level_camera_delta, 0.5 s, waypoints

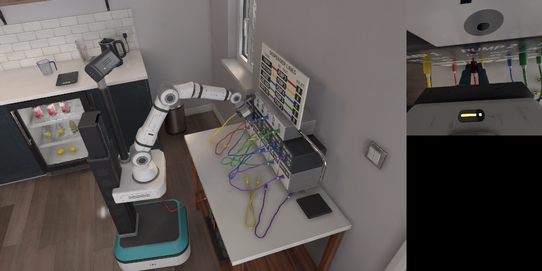R 230 1024 1404, 49 86 13, 26 0 -97, 15. Base. Camera 1997, -4 63 78, 100 6 0

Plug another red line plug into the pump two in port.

R518500506500500500486 B500500500
